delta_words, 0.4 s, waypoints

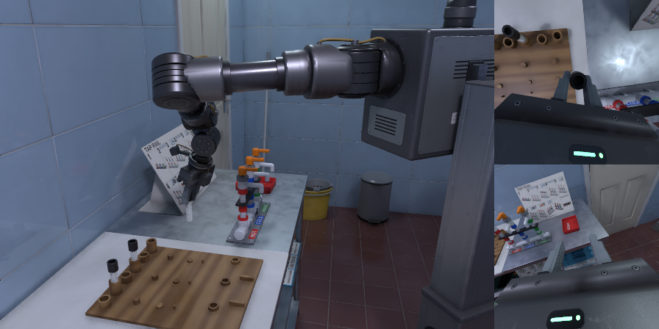R 471 389 1532, -86 35 37, 39 0 92, 48. L -180 489 1094, -31 93 19, 54 0 84, 25. Camera 682, 0 33 94, 100 1 0

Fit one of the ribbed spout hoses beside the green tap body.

R right 0 L right 152 down 14 away 11 cw 5 close 25
